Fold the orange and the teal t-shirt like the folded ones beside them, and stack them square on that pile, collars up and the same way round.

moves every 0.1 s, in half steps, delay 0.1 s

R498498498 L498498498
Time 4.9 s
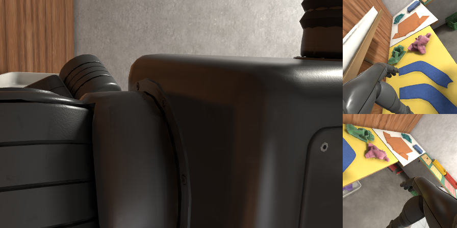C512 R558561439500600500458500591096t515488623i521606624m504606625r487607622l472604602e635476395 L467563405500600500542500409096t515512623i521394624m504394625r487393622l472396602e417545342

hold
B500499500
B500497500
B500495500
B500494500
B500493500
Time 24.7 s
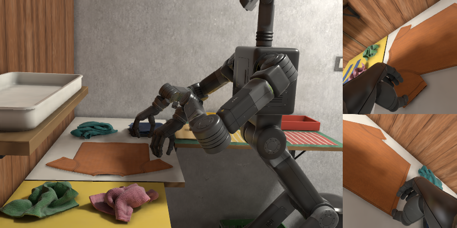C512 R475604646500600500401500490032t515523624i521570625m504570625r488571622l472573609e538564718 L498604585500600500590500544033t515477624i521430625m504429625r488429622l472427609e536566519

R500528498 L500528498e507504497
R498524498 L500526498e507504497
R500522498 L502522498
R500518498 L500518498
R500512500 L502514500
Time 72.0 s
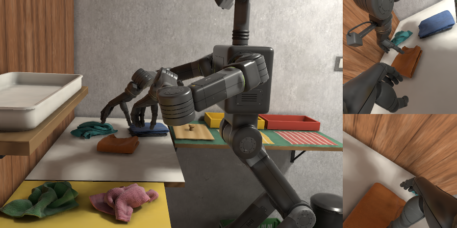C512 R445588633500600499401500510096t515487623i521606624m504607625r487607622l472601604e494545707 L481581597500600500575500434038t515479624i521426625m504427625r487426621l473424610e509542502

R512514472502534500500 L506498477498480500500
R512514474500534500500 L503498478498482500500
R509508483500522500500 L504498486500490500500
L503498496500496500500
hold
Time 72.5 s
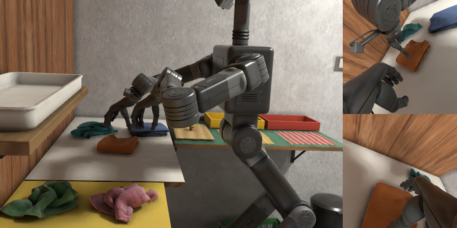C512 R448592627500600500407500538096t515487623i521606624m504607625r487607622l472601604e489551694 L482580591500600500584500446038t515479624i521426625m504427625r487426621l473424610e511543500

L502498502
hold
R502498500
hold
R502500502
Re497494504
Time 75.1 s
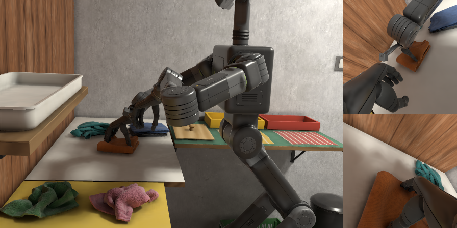C512 R447612632499600500407499538096t515487623i521606624m504607625r487607622l472601604e495558698 L482580591500600500585500447038t515479624i521426625m504427625r487426621l473424610e511542500

Rt501501500m500499500
hold
hold
Ri501500500
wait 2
Rm500499501
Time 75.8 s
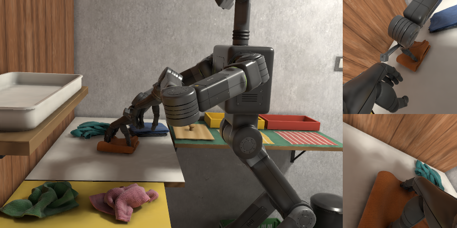C512 R447612632498600500407498538096t515487622i521606624m504607625r487607622l472601604e495557698 L482580591500600500585500447038t515479624i521426625m504427625r487426621l473424610e511542500

hold
Ri500501500
Rt501502500
hold
Rt501503500
Rt500503501i501501500m500498501
Rt500503501
hold
hold
Rm501498500
hold
hold
Ri500501500
Rm500498501
hold
Ri500499500
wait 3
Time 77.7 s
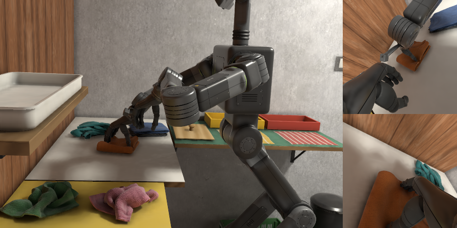C512 R447612632498600500407499538096t516491623i521606624m504607625r487607622l472602603e495557698 L482580591500600500585500447038t515479624i521426625m504427625r487426621l473424610e511542500

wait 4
Rl500502499
Ri500498500
Ri500497501
Ri500496501
Ri500495502
Ri500494502
Ri500493502
hold
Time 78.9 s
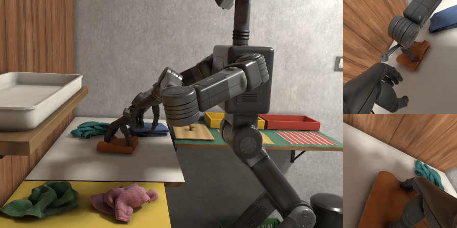C512 R447612632498600500407498538096t516491623i521602625m504606625r487607622l472604602e495557698 L482580591500600500585500447038t515479624i521426625m504427625r487426621l473424610e511542500

Ri500495501
Ri500495501
R502504500499492496500
R502504500499482496500
R504504501498474498500
R504506501500470498500t499501500i501496501
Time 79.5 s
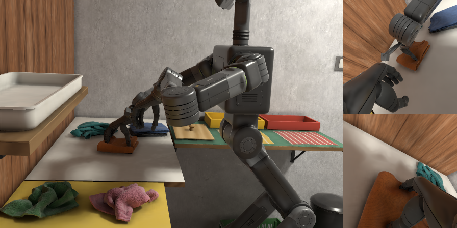C512 R447612632499600500406499533096t516491623i520598626m504605625r487607622l472604602e495556699 L482580591500600500585500447038t515479624i521426625m504427625r487426621l473424610e511542500

R502506500500468498500m501500500
R502504498498468498500i501496501m501501500
R502504498498468498500
R502506498498468498500
R502506500501470496500m500502500
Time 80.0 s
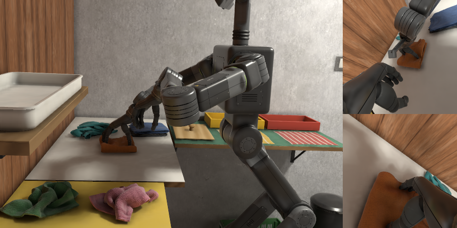C512 R447612632498600500400498505094t516492623i521597626m504605625r487607622l472604602e497554705 L482580591500600500585500447038t515479624i521426625m504427625r487426621l473424610e511542500

R502504500501470496500i501498500e505482521
R502504500498470498500m500503500
R502506498498468498500
R502506498500468498500t499501500i501497501
R502504498500470498500i501496501m501503500
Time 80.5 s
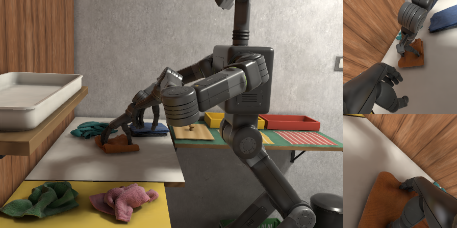C512 R447612632499600500402499479095t516492623i521597626m504606625r487607622l472604602e499550711 L482580591500600500585500447038t515479624i521426625m504427625r487426621l473424610e511542500

R502504500501470496500
R502504500501470496500
R502504500500476498500t499500500i500497501
R504506501m500502500
hold
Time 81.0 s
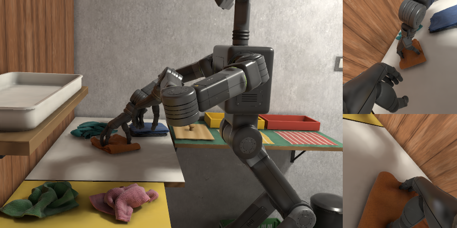C512 R446612632498600500409499458095t515492623i521597626m504606625r487607622l472604602e500547714 L482580591500600500585500447038t515479624i521426625m504427625r487426621l473424610e511542500

hold
hold
Ri501498500
Ri501499500
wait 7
Rt500501500
hold
hold
hold
Rm500501499
hold
hold
hold
Rm500500501
Rt501500500
hold
hold
hold
hold
hold
hold
Rt499500500
hold
hold
hold
Rm500500501
Ri500498500
hold
hold
hold
Ri500497501
Ri500496501
Rm500500499
Ri501497501
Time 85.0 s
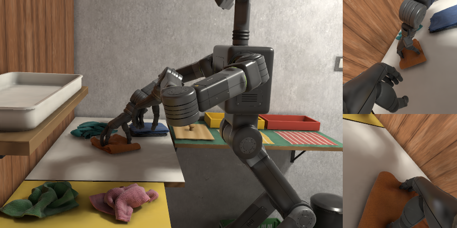C512 R446612632498600500410498457095t515492623i520597626m504606625r487607622l472604602e500547714 L482580591500600500585500447038t515479624i521426625m504427625r487426621l473424610e511542500

Ri501497501
Rt500501500
R504504499
hold
Ri501498500m501500501
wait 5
Ri501497501
hold
hold
hold
hold
Ri500497500
Rm499500500
R504504499501492496500i500498500
R504504499501482496500i500497501e497486504
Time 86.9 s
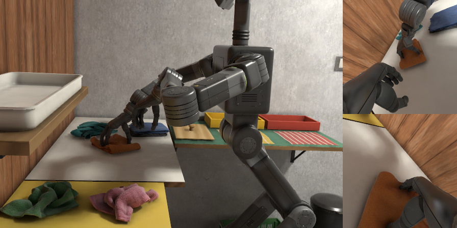C512 R446612632499600500410498457095t516492623i521597626m504606625r487607622l472604602e500547714 L482580591500600500585500447038t515479624i521426625m504427625r487426621l473424610e511542500

R502504500500474498500i500496501
R502506500500470498500m501501500
R504506499500470498500i501497500
R504504499500470498500m502501500
R504504501502468498500i501497501
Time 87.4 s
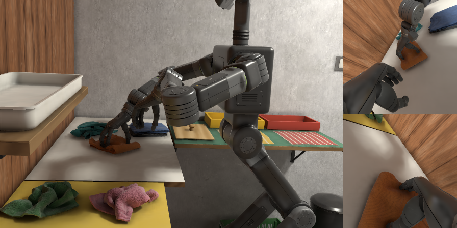C512 R446612632499600499422498438094t516492623i520596626m503606625r487607622l472604602e500543716 L482580591500600500585500447038t515479624i521426625m504427625r487426621l473424610e511542500

R502506500503468496500
R502506500503468496500m501501501
R504504499500468498500e487478494
R504506499500470498500
R504506499502470498500i500498500
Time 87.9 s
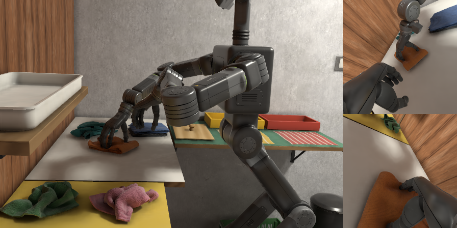C512 R446612632499600499441498419094t516492623i521596627m504606626r487607622l472604602e498538716 L482580591500600500585500447038t515479624i521426625m504427625r487426621l473424610e511542500

R504504499502470498500m501501500
R504506499502468498500i501499500
R504506501502468498500
R504504501502468498500
R504504499503468496500
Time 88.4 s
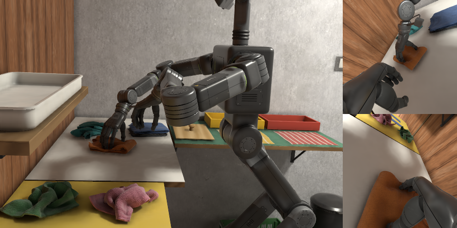C512 R446612632498600499463498407094t516492623i521597626m504607626r487607622l472604602e496536714 L482580591500600500585500447038t515479624i521426625m504427625r487426621l473424610e511542500

R504504499503468496500m501501499
R504506499502468498500
R504506501502468498500i500497501
R504504499502474498500
hold
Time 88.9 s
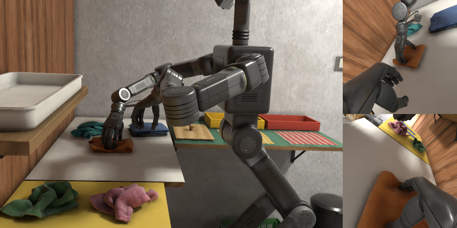C512 R446612632499600499488499401095t516492623i521597626m505607625r487607622l472604602e495539711 L482580591500600500585500447038t515479624i521426625m504427625r487426621l473424610e511542500

Rm500500501
Ri500498500
Ri500499500
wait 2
Ri501499500
hold
Rt499500500i501500500
Ri500499500
Rm500499500
Ri500498501
Ri501497501
Ri501498501
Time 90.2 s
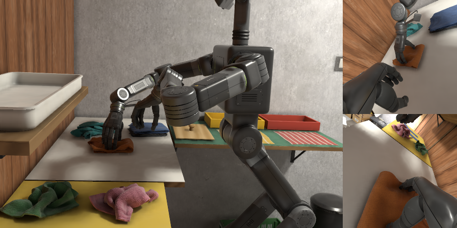C512 R446612632500600499492499400095t516492623i520597626m504607625r487607622l472604602e495540711 L482580591500600500585500447038t515479624i521426625m504427625r487426621l473424610e511542500

hold
Ri501499500
Ri501500500
hold
Ri501500500
Ri501500500
Ri501501500
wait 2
Ri500501499
hold
Ri500502499m501499501
R504504501502498500500i500501500
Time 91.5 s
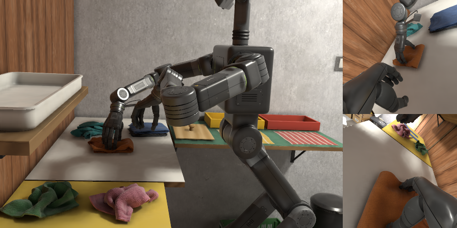C512 R446612632500600499492499400096t516492623i521598626m504607625r487607622l472604602e495540711 L482580591500600500585500447038t515479624i521426625m504427625r487426621l473424610e511542500

hold
Ri500498501
Ri500499500
Ri500499500
hold
Ri500499501
Ri500498501
hold
Ri501499500m501498500
